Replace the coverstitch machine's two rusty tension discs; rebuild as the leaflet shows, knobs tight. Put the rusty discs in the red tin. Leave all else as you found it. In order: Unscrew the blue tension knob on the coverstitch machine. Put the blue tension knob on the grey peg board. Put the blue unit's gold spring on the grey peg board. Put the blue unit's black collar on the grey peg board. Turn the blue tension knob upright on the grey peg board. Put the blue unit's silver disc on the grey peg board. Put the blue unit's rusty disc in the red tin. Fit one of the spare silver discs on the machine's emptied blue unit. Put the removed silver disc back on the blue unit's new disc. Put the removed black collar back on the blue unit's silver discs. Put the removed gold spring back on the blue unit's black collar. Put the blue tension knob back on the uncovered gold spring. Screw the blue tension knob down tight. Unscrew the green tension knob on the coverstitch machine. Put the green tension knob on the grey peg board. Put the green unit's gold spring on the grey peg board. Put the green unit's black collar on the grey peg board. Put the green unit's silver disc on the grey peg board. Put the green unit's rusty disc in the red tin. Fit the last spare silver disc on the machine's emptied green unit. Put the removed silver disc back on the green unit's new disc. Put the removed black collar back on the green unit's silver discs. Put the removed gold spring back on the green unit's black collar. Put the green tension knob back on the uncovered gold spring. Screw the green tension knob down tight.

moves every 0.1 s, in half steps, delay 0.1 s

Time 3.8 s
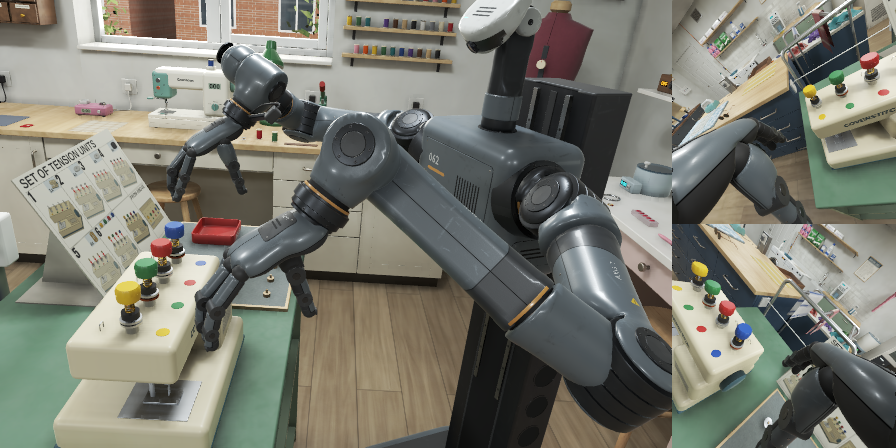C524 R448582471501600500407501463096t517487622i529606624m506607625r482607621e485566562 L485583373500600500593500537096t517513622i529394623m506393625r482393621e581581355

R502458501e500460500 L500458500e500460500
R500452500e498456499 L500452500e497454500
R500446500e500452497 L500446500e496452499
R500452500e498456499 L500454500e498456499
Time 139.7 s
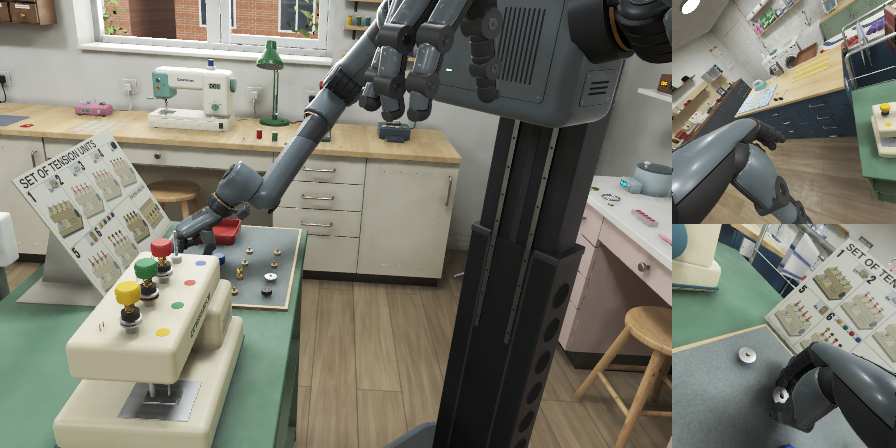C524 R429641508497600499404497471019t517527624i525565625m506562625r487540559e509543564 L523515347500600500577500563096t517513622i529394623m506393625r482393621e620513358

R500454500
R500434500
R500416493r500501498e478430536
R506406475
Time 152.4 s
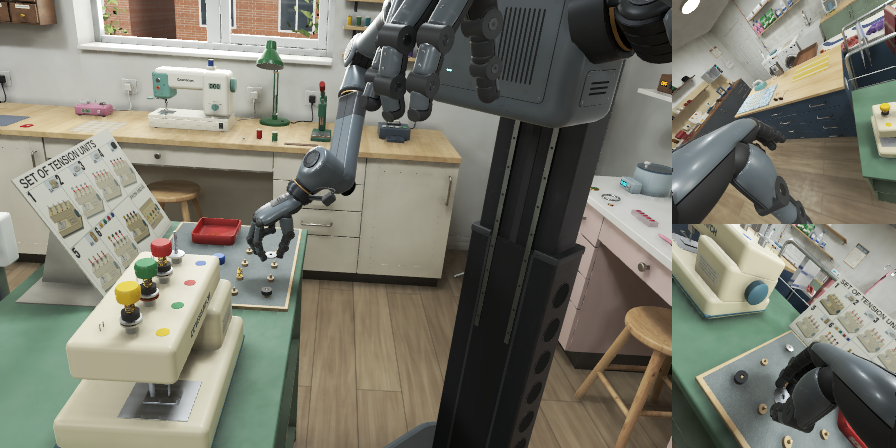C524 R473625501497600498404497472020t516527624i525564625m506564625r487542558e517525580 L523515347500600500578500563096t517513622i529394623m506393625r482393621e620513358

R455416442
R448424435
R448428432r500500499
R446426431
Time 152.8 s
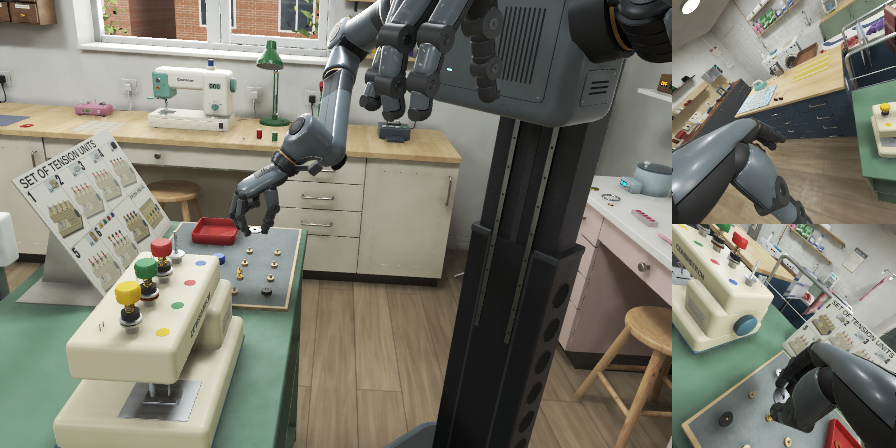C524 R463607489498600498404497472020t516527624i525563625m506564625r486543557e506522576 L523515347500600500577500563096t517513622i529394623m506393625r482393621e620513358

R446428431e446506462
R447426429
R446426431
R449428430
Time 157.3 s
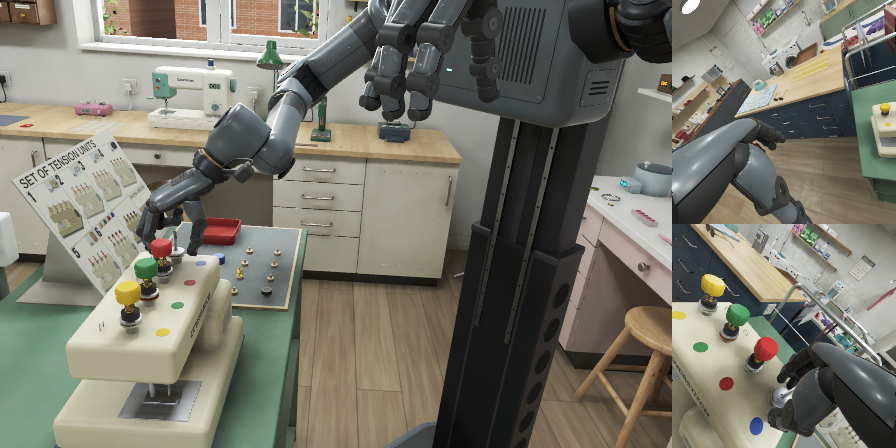C524 R442598438497600499405497470036t516520624i526573625m506573625r487540566e485542535 L523515347500600500577500563096t517513622i529394623m506393625r482393621e620513358

hold
Rr500500501
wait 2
R502486501
R502468501e489486505
R499450502e485480504
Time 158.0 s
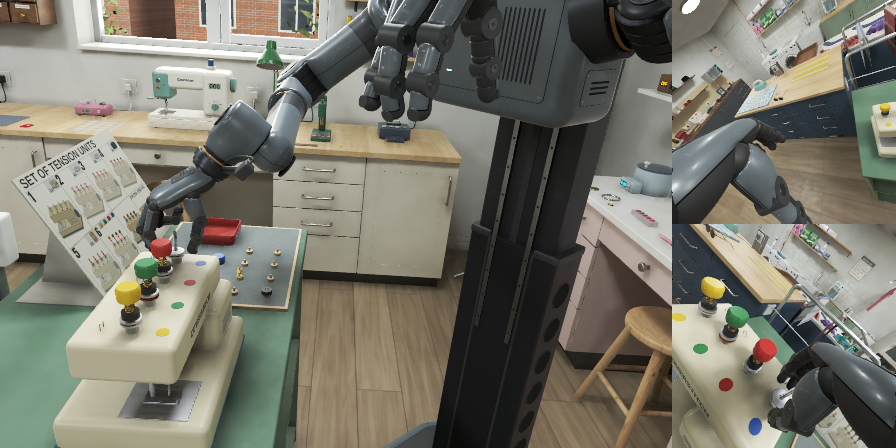C524 R442594438497600499405497470036t516520624i526573625m506573625r487540567e484541535 L523515347500600500577500563096t517513622i529394623m506393625r482393621e620513358

R499436502e485478507
R500426507e486476510
R501426523t501504500i500497500m500496500e490472522
R499452558501500498500t501505499i500497499m500498499e502468553
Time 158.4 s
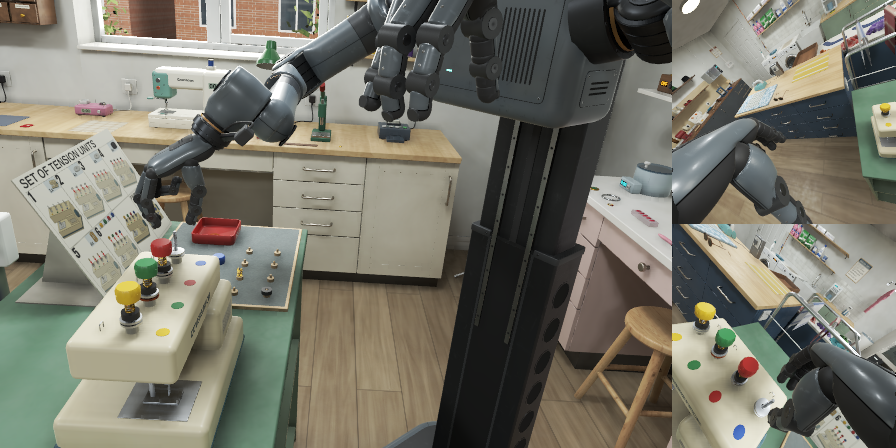C524 R442580440497600499405497470035t516521624i526572625m506572625r487540567e482536538 L523515347500600500577500563096t517513622i529394623m506393625r482393621e620513358

R500486590501502496500t500503500m500498500e516460582
R510514602i500499500m500499500e529462591
R522532598502500497500 L499498504
R536554578
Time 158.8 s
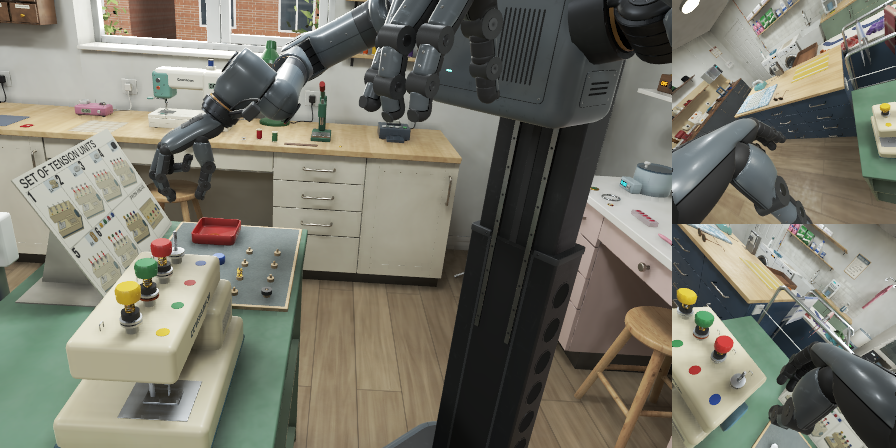C524 R445582462500600500404500471029t517524624i526570625m506570625r487540567e487528556 L523515348500600500578500563096t517513622i529394623m506393625r482393621e620513358

R548568558
R556578546 L501502496
R557580544
R558580546
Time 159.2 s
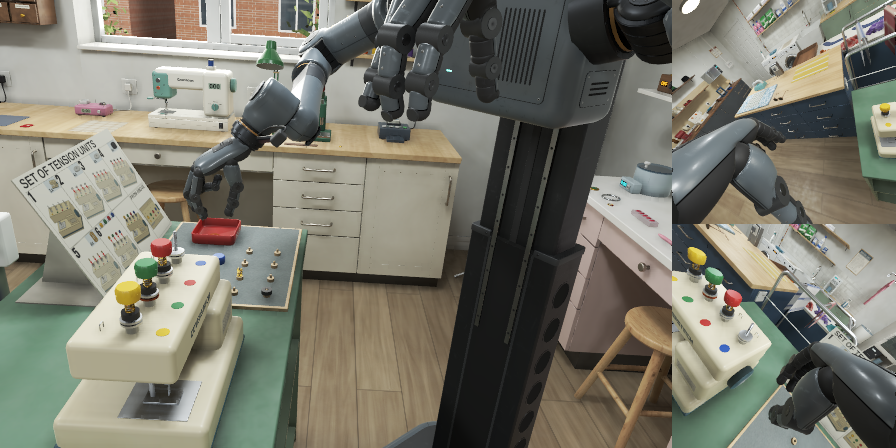C524 R455596471500600500404500471029t517524624i526570625m506570625r487540567e497529566 L523515347500600500577500563096t517513622i529394623m506393625r482393621e620513358

R557580547e541510526
R557580547e540510523
R555578543e542514520
R549580539e542522513
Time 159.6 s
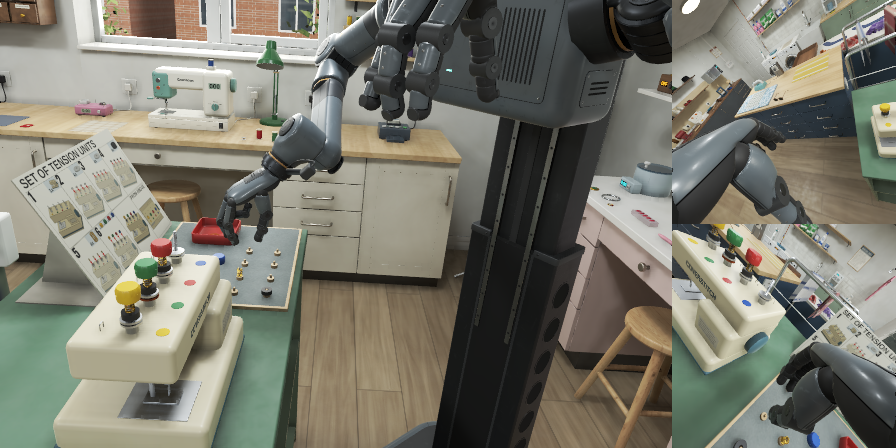C524 R467613481500600500404500471029t517524624i526570625m506570625r487540567e506532571 L523515348500600500577500563096t517513622i529394623m506393625r482393621e620513358

R538578529e535526505
R525574520
R514568512
R507554505
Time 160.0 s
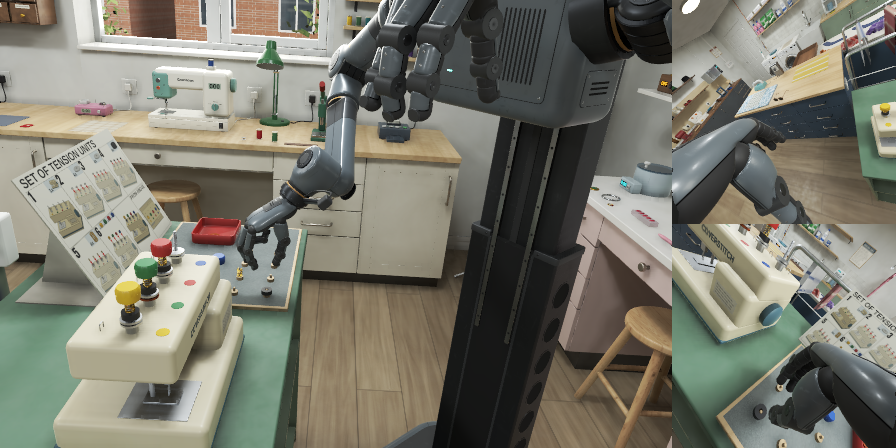C524 R473629486500600500404500471029t517524624i526570625m506570625r487540567e512538571 L523515347500600500577500563096t517513622i529394623m506393625r482393621e620513358

R502538501
R500520500
hold
hold
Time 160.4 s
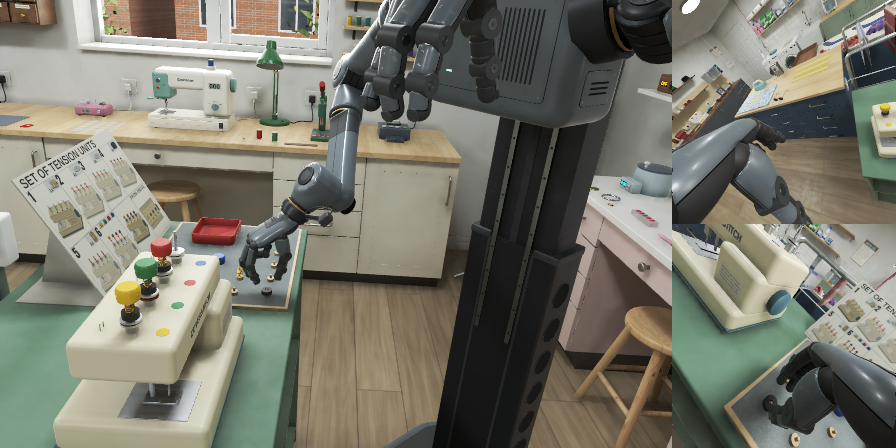C524 R473635486500600500404500471029t517524624i526570625m506570625r487540567e514541569 L523515347500600500577500563096t517513622i529394623m506393625r482393621e620513358

hold
R500500500
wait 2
R500508500
R502516501
R502526501
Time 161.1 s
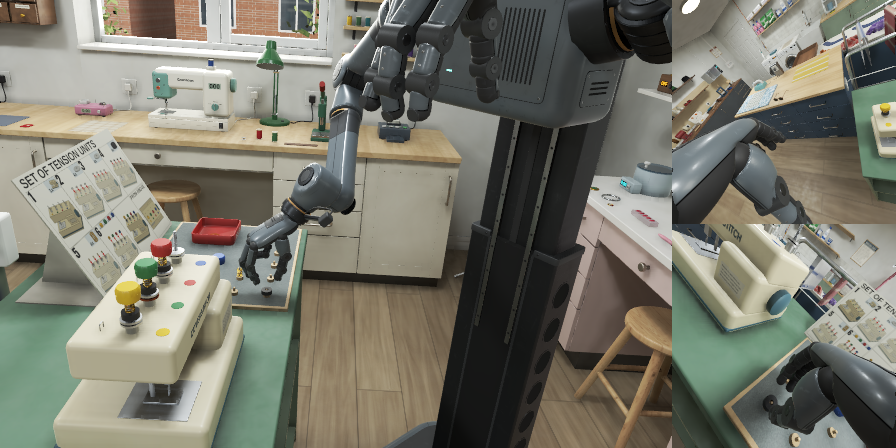C524 R473636486500600500404500471029t517524624i526570625m506570625r487540567e514542568 L523515347500600500577500563096t517513622i529394623m506393625r482393621e620513358

R500530500t500503500i500497500m500497500
R500526500t501505499m500498499
R500518500t500503500m500498500e496506492
R500510500t500503499i500498499m500498499e495502497
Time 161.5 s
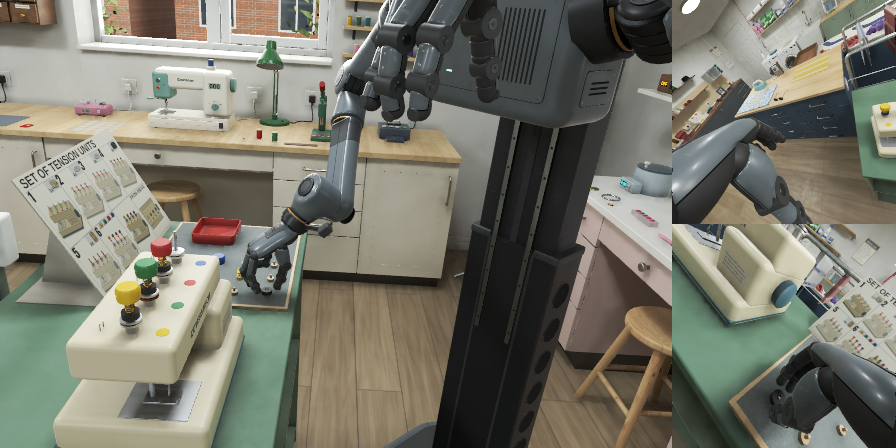C524 R473641486500600500404500471024t517527624i525567625m506568624r487540567e515545566 L523515347500600500577500563096t517513622i529394623m506393625r482393621e620513358

Rt500499500i500499500m500499500
Rt500499500
Rt500501500i500498500m500498500
Rt500504500i500495500m500496500
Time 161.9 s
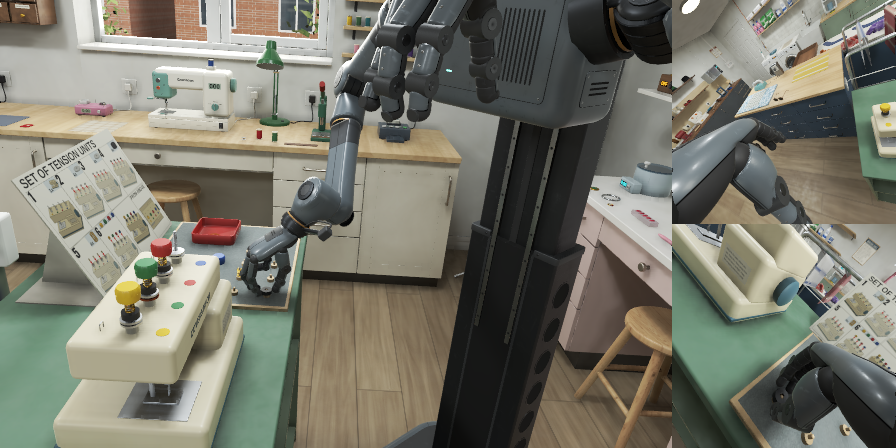C524 R473642486500600500404500471022t517527623i525566625m506566624r487540567e515545566 L523515347500600500577500563096t517513622i529394623m506393625r482393621e620513358

Ri499495500
Rt500504500i500495500m500496500
Rt500499500i500499500m500499501
Rt500504499i500498499m500499500
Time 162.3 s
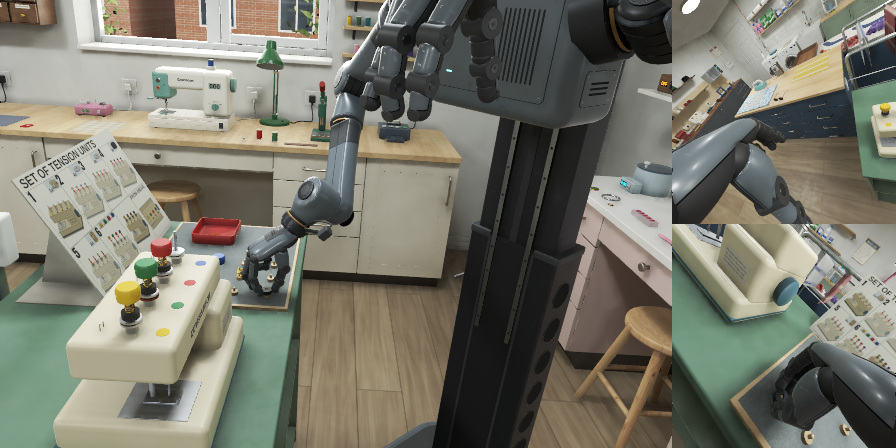C524 R473642486500600500404500471016t517529624i525562625m506563625r487540567e515545566 L523515347500600500577500563096t517513622i529394623m506393625r482393621e620513358

Rt501508498i500496499m500498499r500500497
Rt501512497i500495498m500497498
Rt501510497r500500497
Rt501510497i499494498m500495498r500500497
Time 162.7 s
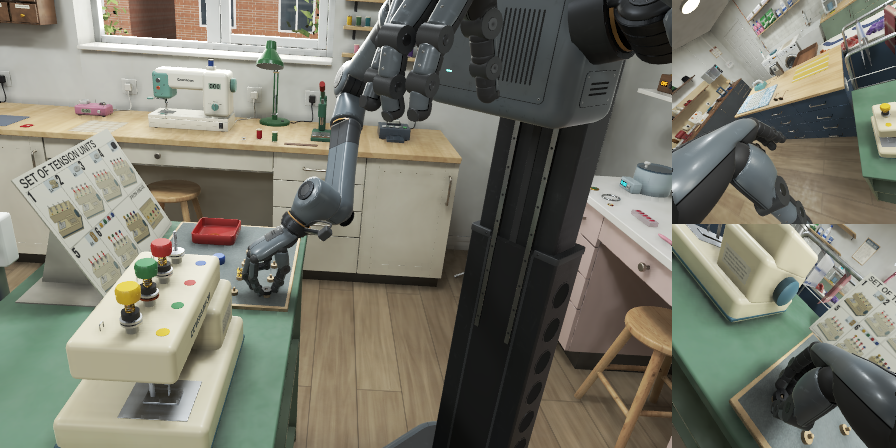C524 R473642486500600500404500471014t517531623i525562624m506563624r487540564e515545566 L523515347500600500577500563096t517513622i529394623m506393625r482393621e620513358

Rr500500497
Rr500500497
Rr500500497
R500498500
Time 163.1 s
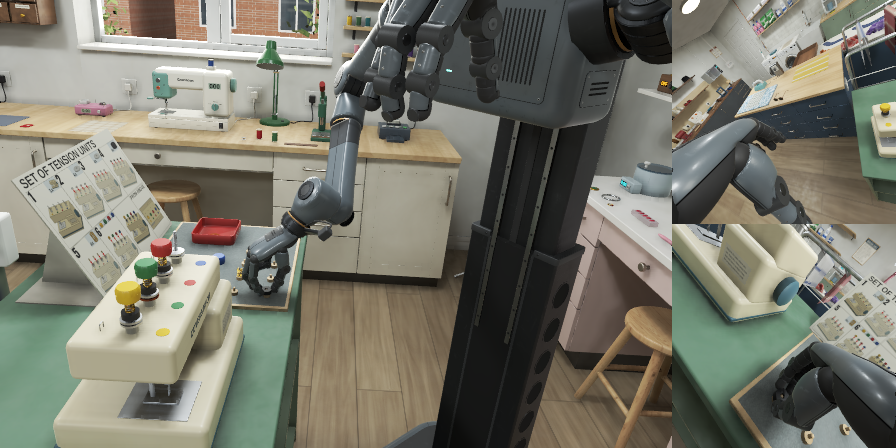C524 R473642486500600500404500471014t517531623i525562624m506562624r487540560e515545566 L523515347500600500577500563096t517513622i529394623m506393625r482393621e620513358

R500488500r500501497
R500474500
R500464500
R500454500r500501499
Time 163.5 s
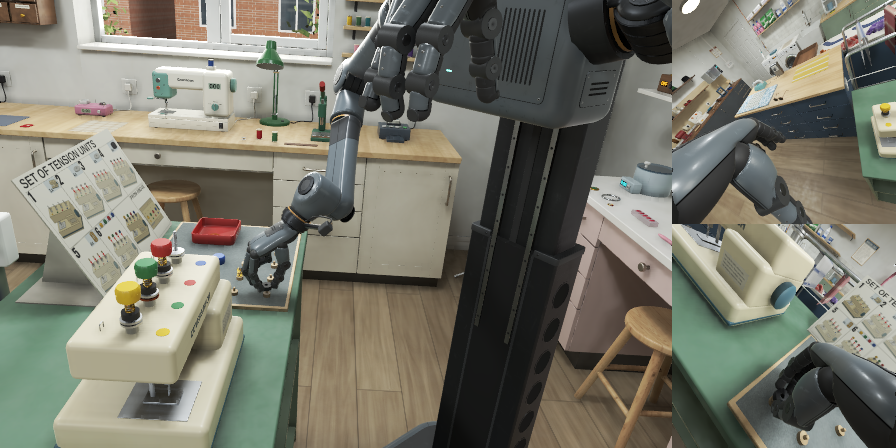C524 R473637486500600500404500471014t517531623i525562624m506562624r487541557e514542568 L523515347500600500577500563096t517513622i529394623m506393625r482393621e620513358

R498434499
R493414495e475452522
R478406482e463454511
R461406468e457462499
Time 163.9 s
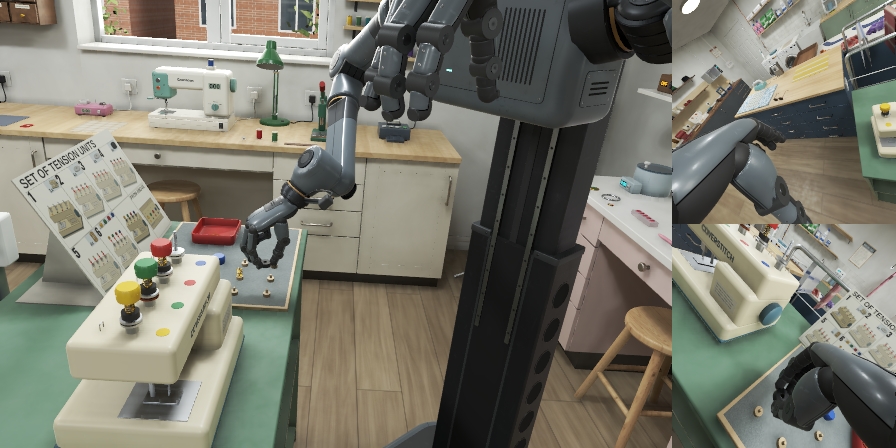C524 R471621484500600499404500471014t517531623i525562624m506562624r487542557e510534572 L523515348500600500577500563096t517513622i529394623m506393625r482393621e620513358

R448412459
R442416454
R439416450
R439416450
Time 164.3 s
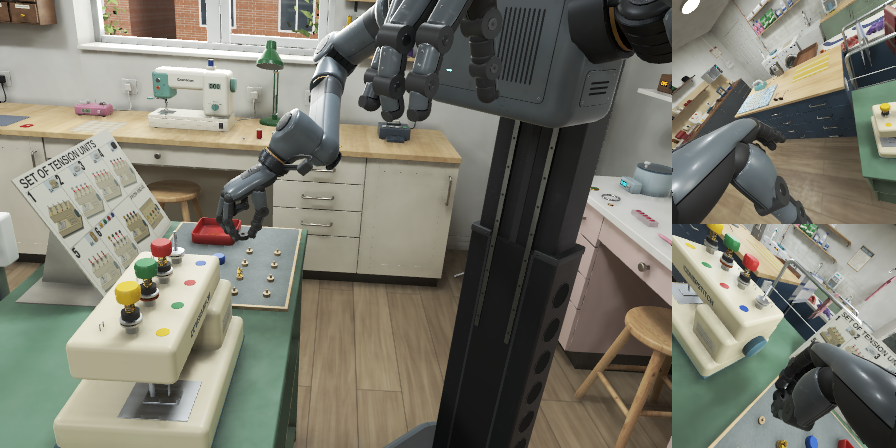C524 R459602475500600500404500471014t517531623i525562624m506562624r487542557e500529568 L523515347500600500577500563096t517513622i529394623m506393625r482393621e620513358

R439416450e450484467
R439418450
R444422444
R451430434
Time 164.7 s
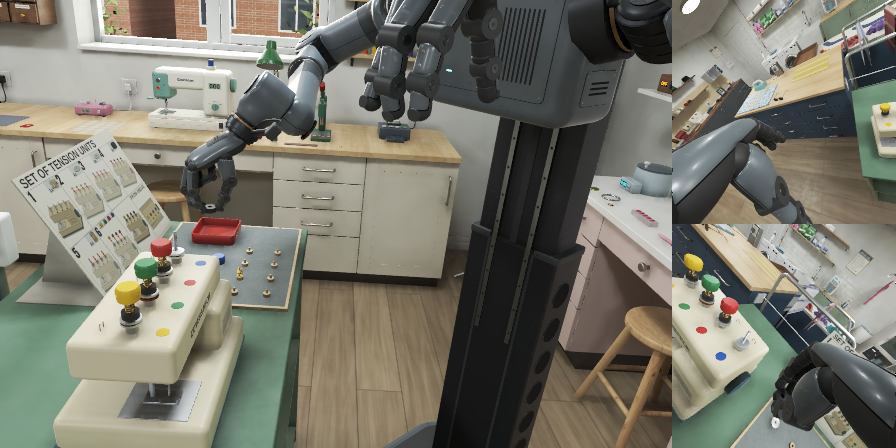C524 R447585464500600500404500471014t517531623i525562624m506562624r487542557e490528560 L523515347500600500577500563096t517513622i529394623m506393625r482393621e620513358

R466450416
R484472401
R497498403
R504518417
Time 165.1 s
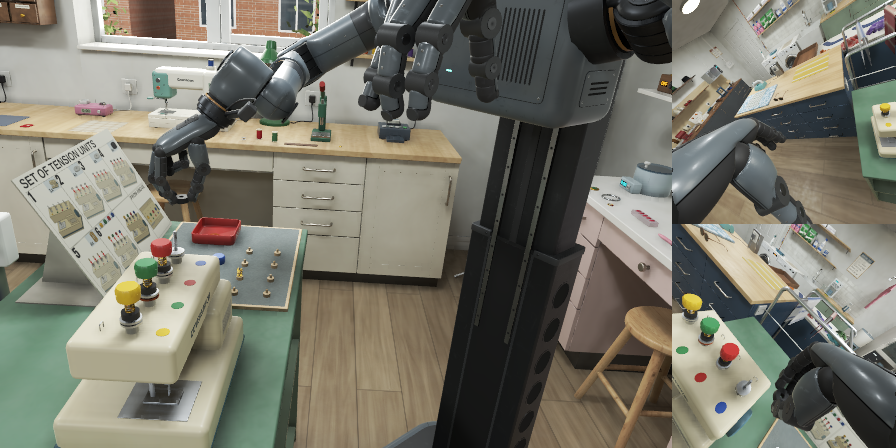C524 R442579445500600500404500471014t517531623i525562624m506562624r487542557e482534542 L523515347500600500577500563096t517513622i529394623m506393625r482393621e620513358

R503532451e495520455
R501534481e501510484
R500522500
R501508506 L499498504
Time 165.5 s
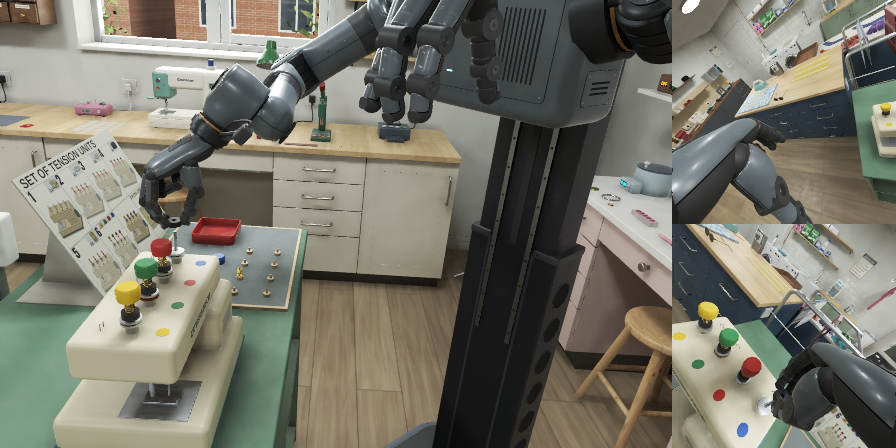C524 R442585438500600500404500471014t517531623i525562624m506562624r487542557e482538535 L523515347500600500577500563096t517513622i529394623m506393625r482393621e620513358

hold
hold
R500500497 L502500497
L501500498
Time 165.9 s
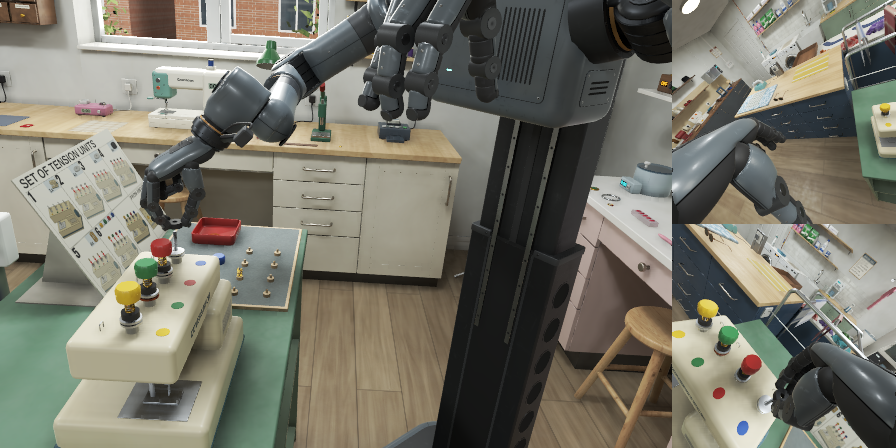C524 R442585438500600500404500471014t517531623i525562624m506562624r487542557e482538535 L523515347500600500577500563096t517513622i529394623m506393625r482393621e620513358

hold
hold
hold
hold
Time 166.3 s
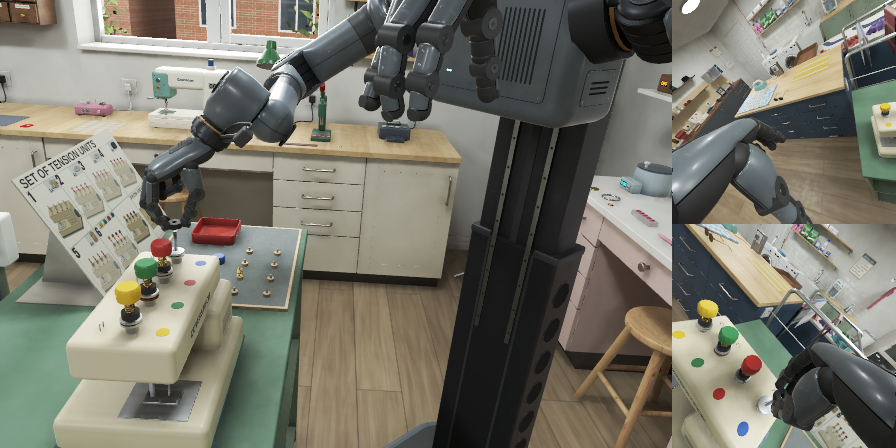C524 R442585438500600500404500471014t517531623i525562624m506562624r487542557e482538535 L523515347500600500577500563096t517513622i529394623m506393625r482393621e620513358

hold
R500506500
R500514500
R500516500
R499512502
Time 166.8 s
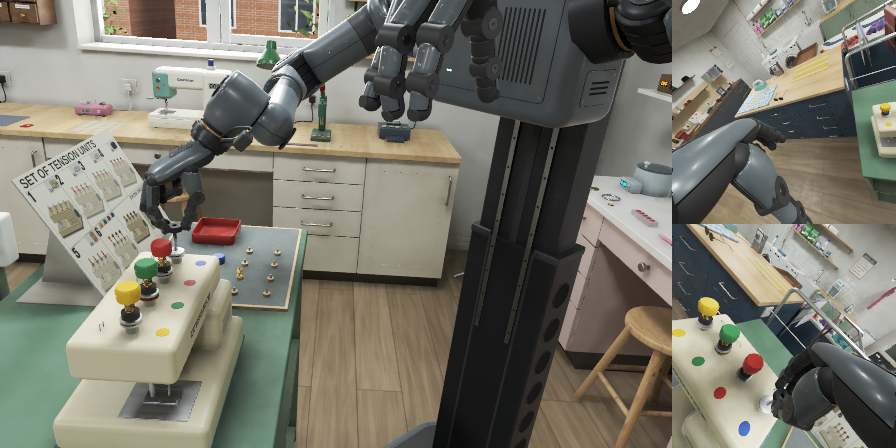C524 R442587438500600500404500471014t517531623i525562624m506562624r487542557e482538535 L523515347500600500577500563096t517513622i529394623m506393625r482393621e620513358

R499508502
hold
hold
hold
R500508500
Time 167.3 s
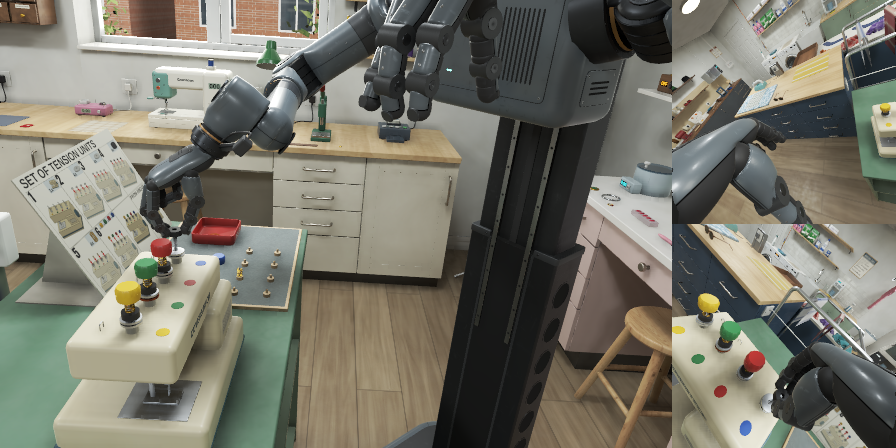C524 R442588438500600500404500471014t517531623i525562624m506562624r487542557e482539535 L523515347500600500577500563096t517513622i529394623m506393625r482393621e620513358

R500518500
R500526500
R500528500
R500524500
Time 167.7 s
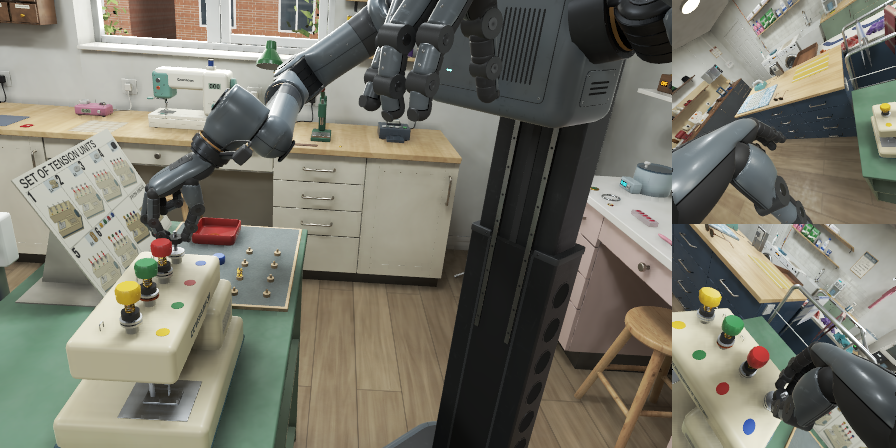C524 R442593438500600500404500471014t517531623i525562624m506562624r487542557e484540535 L523515347500600500577500563096t517513622i529394623m506393625r482393621e620513358

R502516501t501507499i500496499m500496499r500501500
R502508501t500502500i500498500m500499500r500501500
Rt500499500i500501500m500501500r500499500
R500502500i500501500m500502500r500499500
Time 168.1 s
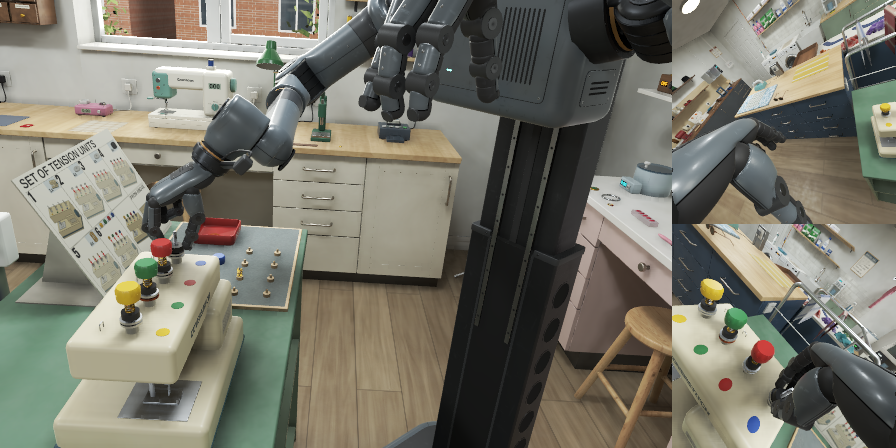C524 R442595438500600500404500471016t517530624i525562625m506563624r486543557e484541535 L523515347500600500577500563096t517513622i529394623m506393625r482393621e620513358

Rt500498500i500502500m500502500
Rt500498500i500503500m500503500
Rt500494500i501507500m500506500r500500502
Rm500508500r500499505
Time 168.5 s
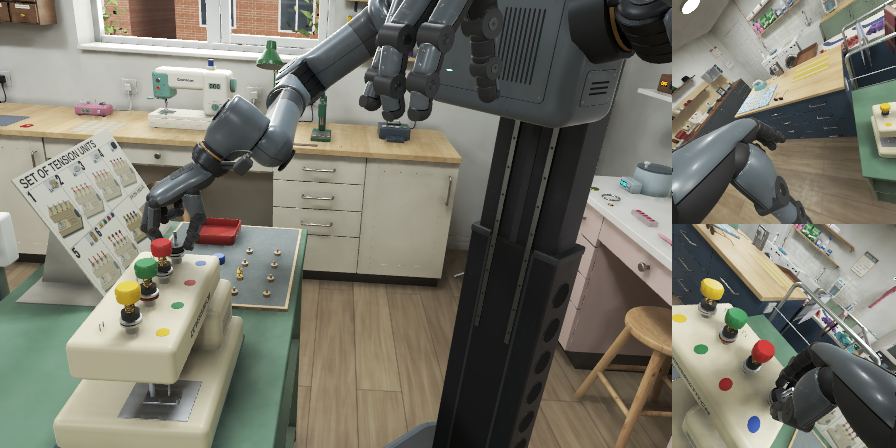C524 R442595438500600500404500471022t517527623i525566625m506566624r487542557e484541535 L523515347500600500577500563096t517513622i529394623m506393625r482393621e620513358

Rm500505500r500499505
Rr500499506
Rr500499505
hold
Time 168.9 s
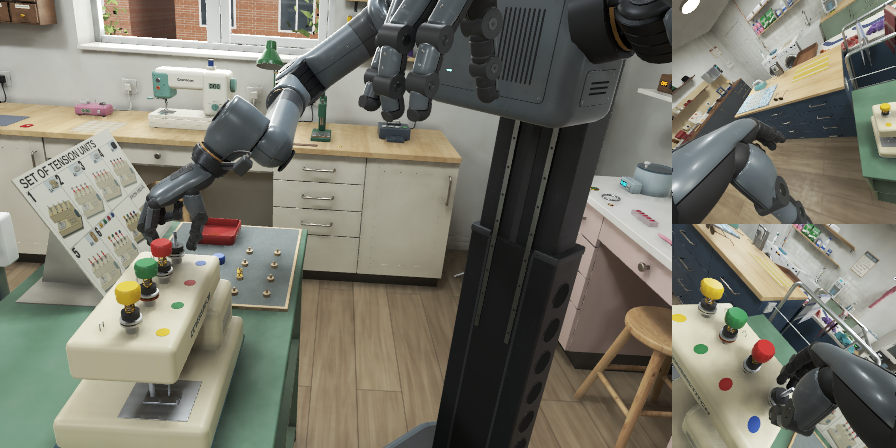C524 R442595438500600500404500471030t517524623i526570625m506571624r487540564e484541535 L523515347500600500577500563096t517513622i529394623m506393625r482393621e620513358

Rr500500502
Rr500500501
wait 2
R500484500
R500468500
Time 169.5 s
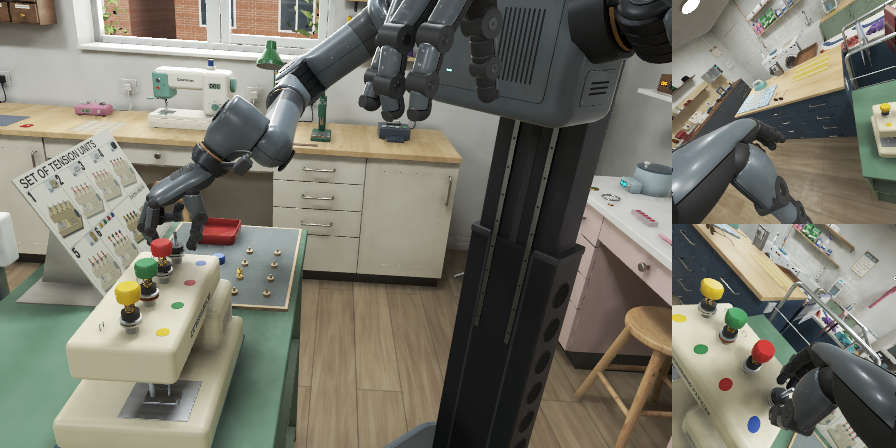C524 R442594438500600500404500471031t517523623i526570625m506571624r487540566e484541535 L523515347500600500577500563096t517513622i529394623m506393625r482393621e620513358

R500450500e487480505
R502438504
R498434523
R498442548t500502501i500497500m500498501
